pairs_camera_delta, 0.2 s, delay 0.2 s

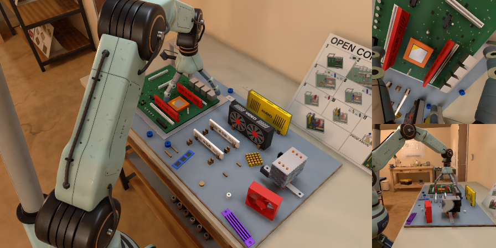R 14 -125 1032, 3 70 72, 78 -47 41, 142, tips 0 -101 135, 88 51 135, -88 51 135. Base. Camera 726, -4 -70 -71

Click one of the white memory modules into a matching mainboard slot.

position x=+9 y=+57 z=-62 rotation rx=-3.2 ry=-2.5 rz=+2.6 thumb thumb_x=+0 thumb_y=+9 thumb_z=+6 index index_x=-9 index_y=-5 index_z=+6 middle middle_x=+8 middle_y=-5 middle_z=+6 | base forward=+0 left=+0 turn_left=+0.0
